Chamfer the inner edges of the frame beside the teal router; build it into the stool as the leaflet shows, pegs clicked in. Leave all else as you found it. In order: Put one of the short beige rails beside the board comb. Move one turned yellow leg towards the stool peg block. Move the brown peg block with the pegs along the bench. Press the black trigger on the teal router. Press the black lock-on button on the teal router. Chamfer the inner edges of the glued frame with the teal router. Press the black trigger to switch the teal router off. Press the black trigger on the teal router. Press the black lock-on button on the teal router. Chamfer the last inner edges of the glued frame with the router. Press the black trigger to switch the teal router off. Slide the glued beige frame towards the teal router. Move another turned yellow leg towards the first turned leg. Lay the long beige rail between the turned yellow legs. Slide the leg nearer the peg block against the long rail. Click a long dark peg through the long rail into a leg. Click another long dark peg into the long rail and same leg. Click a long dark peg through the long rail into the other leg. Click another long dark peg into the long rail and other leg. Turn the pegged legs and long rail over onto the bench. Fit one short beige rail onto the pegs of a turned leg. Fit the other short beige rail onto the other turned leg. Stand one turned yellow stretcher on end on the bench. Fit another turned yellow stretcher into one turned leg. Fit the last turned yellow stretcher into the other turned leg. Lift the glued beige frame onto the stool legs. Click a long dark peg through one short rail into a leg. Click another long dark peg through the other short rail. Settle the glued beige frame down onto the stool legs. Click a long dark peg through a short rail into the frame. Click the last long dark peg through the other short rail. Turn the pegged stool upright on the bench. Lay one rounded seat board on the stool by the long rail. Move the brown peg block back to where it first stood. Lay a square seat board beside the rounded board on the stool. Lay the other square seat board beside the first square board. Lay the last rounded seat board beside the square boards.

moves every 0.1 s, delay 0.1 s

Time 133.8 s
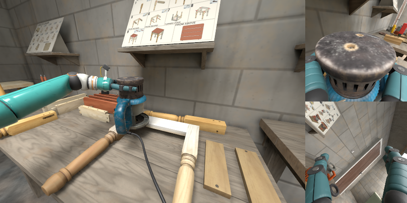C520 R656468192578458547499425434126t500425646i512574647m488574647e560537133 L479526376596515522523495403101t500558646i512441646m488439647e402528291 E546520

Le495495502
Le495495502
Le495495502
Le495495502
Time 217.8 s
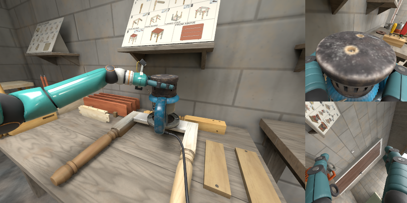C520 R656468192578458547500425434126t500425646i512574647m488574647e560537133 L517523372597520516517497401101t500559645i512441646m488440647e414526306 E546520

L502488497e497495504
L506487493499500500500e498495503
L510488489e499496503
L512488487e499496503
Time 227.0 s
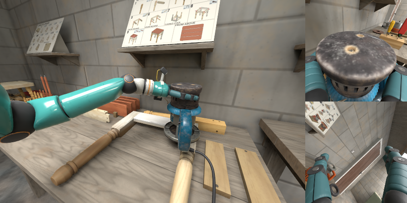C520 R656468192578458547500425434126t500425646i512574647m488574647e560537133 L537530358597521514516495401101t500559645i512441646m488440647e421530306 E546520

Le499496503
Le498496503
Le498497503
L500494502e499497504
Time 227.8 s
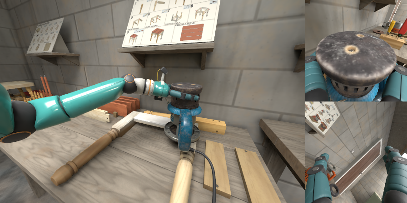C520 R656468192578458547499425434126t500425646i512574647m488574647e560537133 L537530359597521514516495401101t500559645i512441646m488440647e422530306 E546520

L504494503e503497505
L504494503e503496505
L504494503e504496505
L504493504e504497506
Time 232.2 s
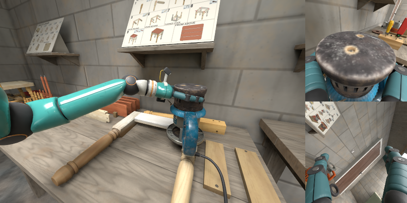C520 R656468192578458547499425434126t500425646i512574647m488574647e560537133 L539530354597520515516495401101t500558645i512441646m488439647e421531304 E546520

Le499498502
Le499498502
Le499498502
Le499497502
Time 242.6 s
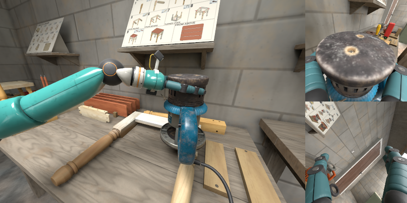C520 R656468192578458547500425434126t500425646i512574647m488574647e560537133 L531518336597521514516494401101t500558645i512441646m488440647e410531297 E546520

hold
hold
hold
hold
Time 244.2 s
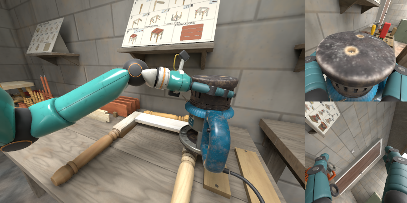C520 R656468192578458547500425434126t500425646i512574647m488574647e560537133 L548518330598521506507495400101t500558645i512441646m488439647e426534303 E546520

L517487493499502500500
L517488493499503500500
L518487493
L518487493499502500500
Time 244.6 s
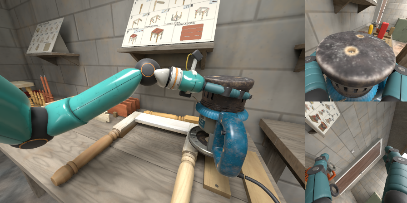C520 R656468192578458547500425434126t500425646i512574647m488574647e560537133 L556518327598522502503495400101t500558645i512441646m488440647e433534306 E546520

L517487493499503500500
L517487493499503500500
L517487493499502500500
L516487493499502499500
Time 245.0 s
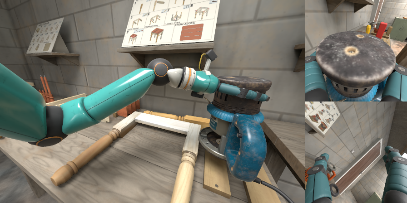C520 R656468192578458547500425434126t500425646i512574647m488574647e560537133 L564518325598522498499495400101t500558645i512441646m488440647e441534307 E546520

L514490494498502499500
L512492495499502500500
L509494496
L506495497
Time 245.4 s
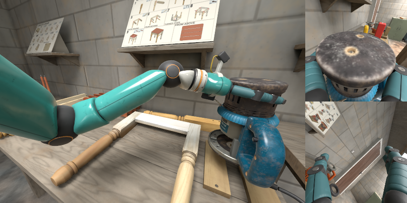C520 R656468192578458547500425434126t500425646i512574647m488574647e560537133 L571520322597522494495495400101t500558645i512441646m488440647e447534308 E546520

L503498498
L501500499499500500500
L499501499
L499502499
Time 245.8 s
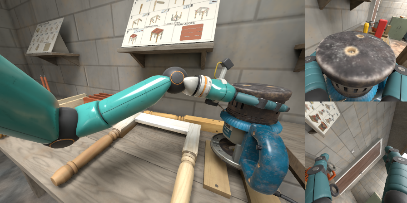C520 R656468192578458547500425434126t500425646i512574647m488574647e560537133 L573524322597522494495496400101t500558645i512441646m488440647e448535307 E546520

L499499499
L499495500
L499491500
L499489499
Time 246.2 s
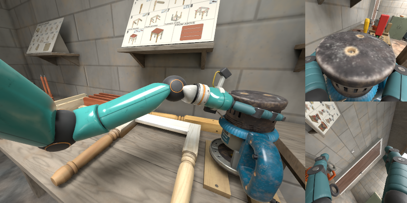C520 R656468192578458547500425434126t500425646i512574647m488574647e560537133 L573529322597522494495496400101t500558645i512441646m488440647e447536305 E546520

hold
hold
hold
hold
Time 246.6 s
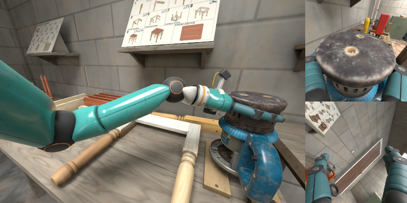C520 R656468192578458547500425434126t500425646i512574647m488574647e560537133 L573530321597522494495495400101t500558645i512441646m488440647e446536305 E546520

hold
hold
hold
hold
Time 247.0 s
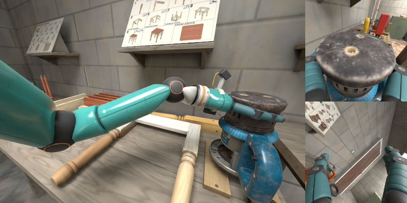C520 R656468192578458547500425434126t500425646i512574647m488574647e560537133 L573530321597522494495495400101t500558645i512441646m488440647e446536305 E546520

hold
hold
hold
E492499
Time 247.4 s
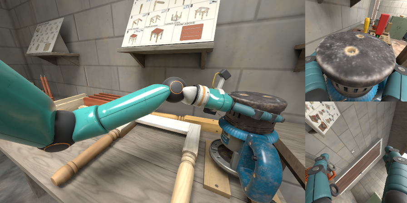C520 R656468192578458547500425434126t500425646i512574647m488574647e560537133 L573530321597522494495495400101t500558645i512441646m488440647e446536305 E546520

E469497
E436495
E404492
E383491
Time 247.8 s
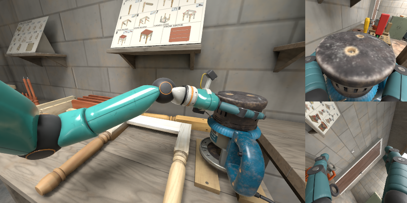C519 R659468210572458555507425434126t500425646i512574647m488574647e570538140 L562530329597522505506495400101t500558645i512441646m488440647e438536298 E539519

E379490
E392491
E421493
E455496
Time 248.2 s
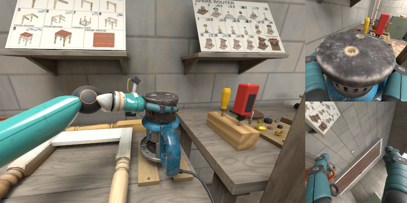C517 R647469288536458583538425446126t500425646i512574647m488574647e603539184 L504531345583522552554495416101t500558645i512441646m488440647e411537258 E510517

hold
hold
hold
hold
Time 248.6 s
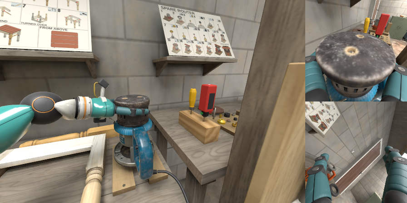C516 R635469310523458588546425452126t500425646i512574647m488574647e608539200 L486532344574522564566495425101t500558645i512441646m488440647e407538244 E501516

hold
hold
hold
hold
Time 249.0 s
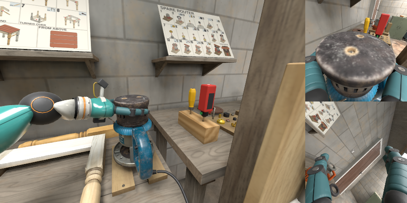C516 R635469310523458588546425452126t500425646i512574647m488574647e608539200 L486532344574522564566495425101t500558645i512441646m488440647e407538243 E501516

hold
hold
hold
hold
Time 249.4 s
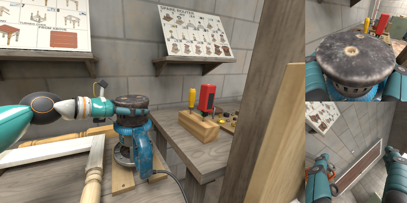C516 R635469310523458588546425452126t500425646i512574647m488574647e608539200 L486532344574522564566495425101t500558645i512441646m488440647e407538243 E501516

hold
hold
hold
hold
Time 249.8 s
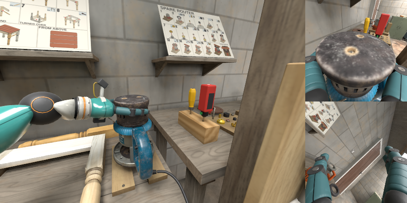C516 R635469310523458588546425452126t500425646i512574647m488574647e608539200 L486532344574522564566495425101t500558645i512441646m488440647e407538243 E501516

hold
hold
hold
hold
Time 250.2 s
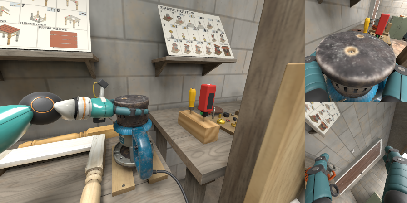C516 R635469310523458588546425452126t500425646i512574647m488574647e608539200 L486532344574522564566495425101t500558645i512441646m488440647e407538243 E501516

hold
hold
hold
hold
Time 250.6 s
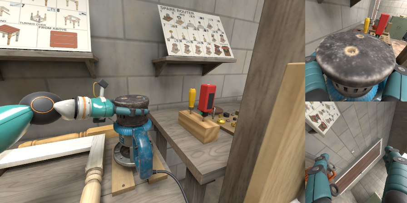C516 R635469310523458588546425452126t500425646i512574647m488574647e608539200 L486532344574522564566495425101t500558645i512441646m488440647e407538243 E501516

L500489501
L499493503499501499500
L498497504
L498498504499501500500
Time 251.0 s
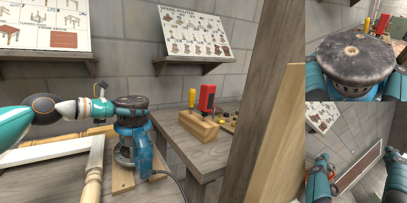C516 R635469310523458588546425452126t500425646i512574647m488574647e608539200 L485533345574522563566495425101t500558645i512441646m488440647e406538244 E501516

L499497503
L499494502
L500493501
L500492500
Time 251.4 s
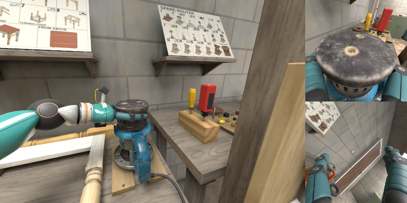C516 R635469310523458588546425452126t500425646i512574647m488574647e608539200 L485537346575522563565495424101t500558645i512441646m488440647e407537244 E501516

L500492499
L499492500
L499492500
L500493500
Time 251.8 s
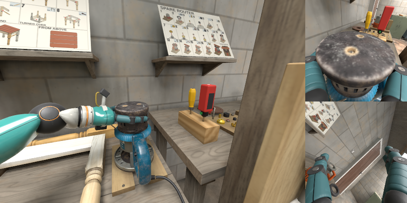C516 R635469310523458588546425452126t500425646i512574647m488574647e608539200 L485539346575522563565495424101t500558645i512441646m488440647e407538244 E501516

L500494500
L500496499
L500498499
L500501499
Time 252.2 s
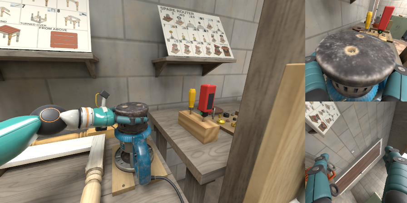C516 R635470310523458588546425452126t500425646i512574647m488574647e608539200 L485540347575521563565495424101t500558645i512441646m488440647e407538244 E501516

L500502499
L500503499
hold
hold
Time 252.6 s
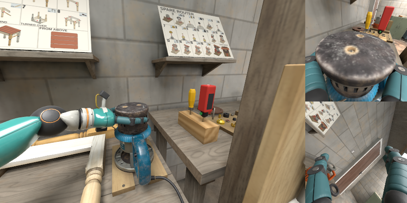C516 R635470310523458588546425452126t500425646i512574647m488574647e608539201 L485540347575521563565495424101t500558645i512441646m488440647e407538244 E501516

hold
hold
hold
L501508500501500500500t500478501i500518502m500519502
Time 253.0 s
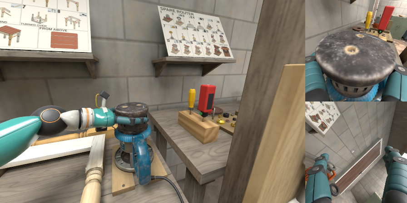C516 R635470310523458588546425452126t500425646i512574647m488574647e608539201 L485540347575521563565495424101t500558645i512441646m488440647e407538244 E501516

Lt500495501i500504501m500504501
Lt500501500i500499500m500499500
Lt500502500i500498500m500498500
Lt500503500i500497500m500497500
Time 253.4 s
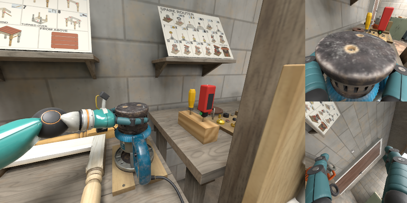C516 R635470310523458588546425452126t500425646i512574647m488574647e608539201 L485541347575520563565495424104t500560645i512440646m488438646e408538244 E501516

Lt500505500i500494500m500496500
Lt500514500i500487500m500487499
Lt500516497i500481496m500481494
Lt500517495m500486495
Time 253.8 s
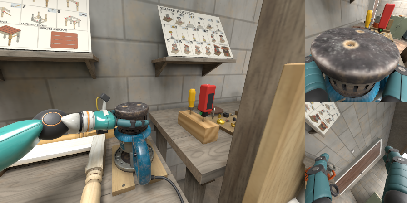C516 R635470310523458588546425452126t500425646i512574647m488574647e608539201 L485542347575521563565495424118t500567645i512432646m488431646e408538244 E501516

Lt500510496m500493497
Lm500498499
hold
hold
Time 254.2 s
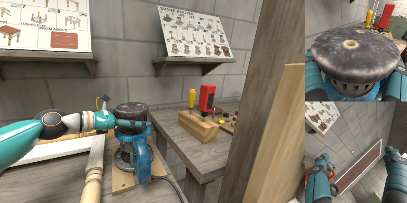C516 R635470310523458588546425452126t500425646i512574647m488574647e608539201 L485542347575521563565495424126t500583641i512418642m488417642e408538244 E501516

hold
hold
hold
hold
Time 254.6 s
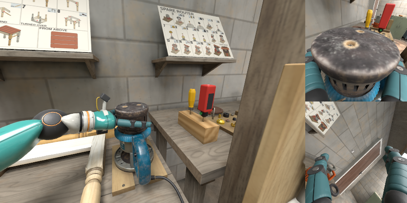C516 R635470310523458588546425452126t500425646i512574647m488574647e608539201 L485542347575521563565495424126t500584641i512418642m488418642e408538244 E501516

hold
hold
hold
hold
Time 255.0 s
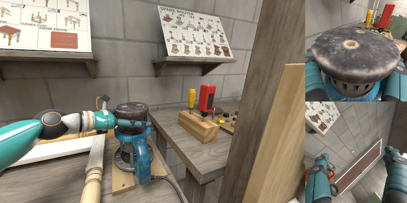C516 R635469310523458588546425452126t500425646i512574647m488574647e608539201 L485542347575521563565496424126t500584641i512418642m488418642e408538244 E501516

hold
L500501500
L499503500
L499504500
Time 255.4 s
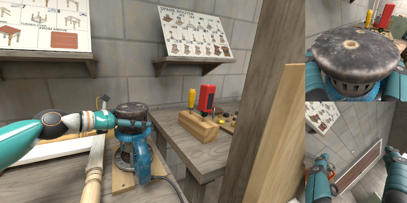C516 R635469310523458588546425452126t500425646i512574647m488574647e608539201 L485542347575521563565496424126t500584641i512418642m488418642e408538244 E501516

L500502501
hold
hold
hold
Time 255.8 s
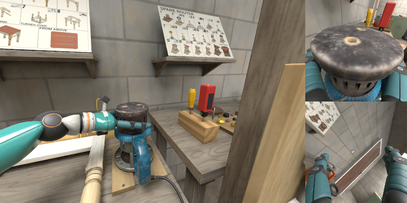C516 R635469310523458588546425452126t500425646i512574647m488574647e608539201 L485543347575521563565496424126t500584641i512418642m488418642e408539244 E501516

hold
hold
hold
L494498494
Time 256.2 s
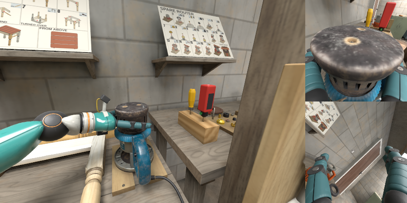C516 R635469310523458588546425452126t500425646i512574647m488574647e608539201 L485543347575521563565496424126t500584641i512418642m488418642e408539244 E501516

L487496488
L481494484
L477492481
L475491480e475493480
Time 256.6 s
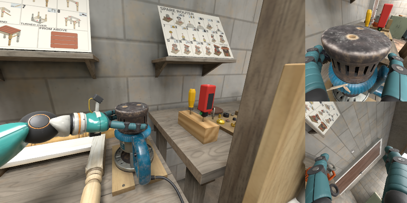C516 R635469310523458588546425452126t500425646i512574647m488574647e608539201 L480542343575521563565496424126t500584641i512418642m488418642e403538239 E501516

L476492480
L476492480
L477492480
L480493484
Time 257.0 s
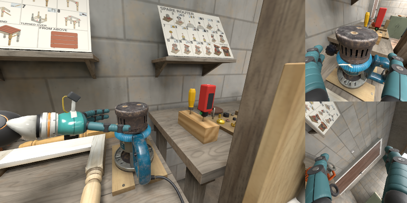C516 R635469310523458588546425452126t500425646i512574647m488574647e608539201 L469538334575521563565496424126t500584641i512418642m488418642e393535230 E501516

L486495488
L493498494
hold
L500500500
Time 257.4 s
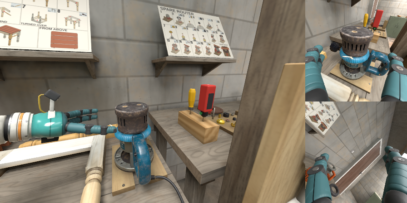C516 R635469310523458588546425452126t500425646i512574647m488574647e608539201 L462536328575521563565496424126t500584641i512418642m488418642e388533224 E501516

hold
hold
hold
hold
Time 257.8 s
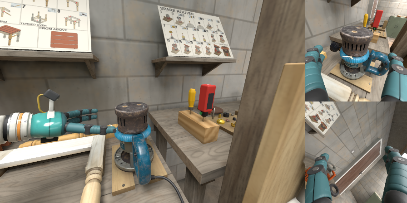C516 R635469310523458588546425452126t500425646i512574647m488574647e608539201 L462536328575521563565496424126t500584641i512418642m488418642e388533224 E501516

hold
hold
hold
hold
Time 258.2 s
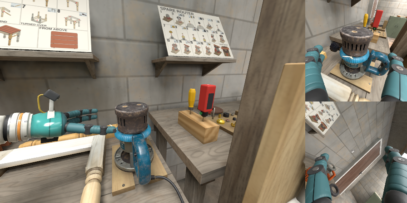C516 R635469310523458588546425452126t500425646i512574647m488574647e608539201 L462536328575521563565496424126t500584641i512418642m488418642e388533224 E501516

hold
hold
hold
hold
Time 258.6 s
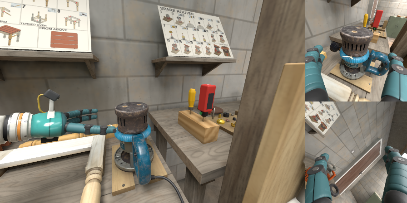C516 R635469310523458588546425452126t500425646i512574647m488574647e608539201 L462536328575521563565496424126t500584641i512418642m488418642e388533224 E501516

hold
hold
hold
hold
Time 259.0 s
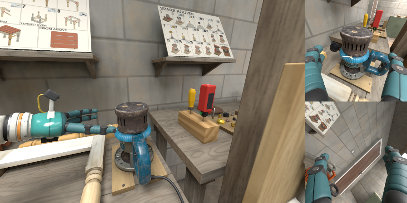C516 R635469310523458588546425452126t500425646i512574647m488574647e608539201 L462536328575521563565496424126t500584641i512418642m488418642e388533224 E501516

hold
hold
hold
hold
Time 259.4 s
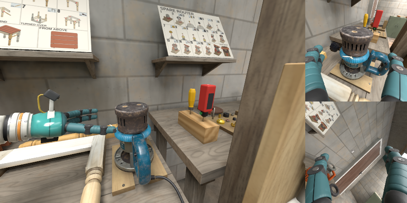C516 R635469310523458588546425452126t500425646i512574647m488574647e608539201 L462536328575521563565496424126t500584641i512418642m488418642e388533224 E501516

hold
hold
hold
hold
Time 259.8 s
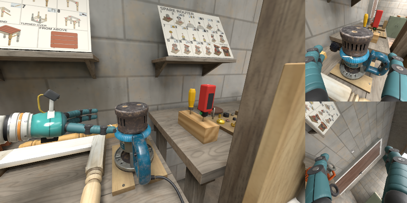C516 R635469310523458588546425452126t500425646i512574647m488574647e608539201 L462536328575521563565496424126t500584641i512418642m488418642e388533224 E501516

hold
hold
hold
hold
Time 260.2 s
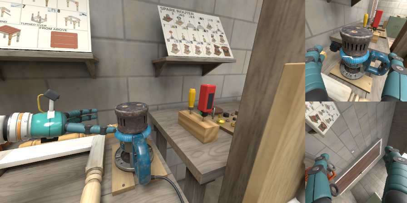C516 R635469310523458588546425452126t500425646i512574647m488574647e608539201 L462536328575521563565496424126t500584641i512418642m488418642e388533224 E501516

hold
hold
hold
hold
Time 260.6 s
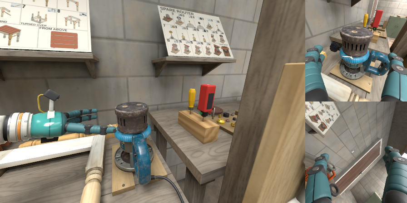C516 R635469310523458588546425452126t500425646i512574647m488574647e608539201 L462536328575521563565496424126t500584641i512418642m488418642e388533224 E501516

hold
hold
hold
hold
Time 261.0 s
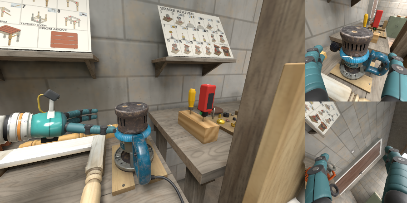C516 R635469310523458588546425452126t500425646i512574647m488574647e608539201 L462536328575521563565496424126t500584641i512418642m488418642e388533224 E501516

hold
hold
hold
hold
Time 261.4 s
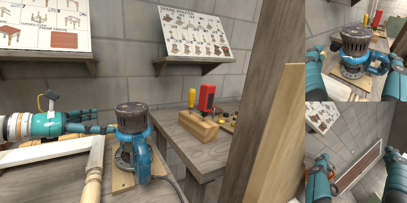C516 R635469310523458588546425452126t500425646i512574647m488574647e608539201 L462536328575521563565496424126t500584641i512418642m488418642e388533224 E501516

hold
hold
hold
hold
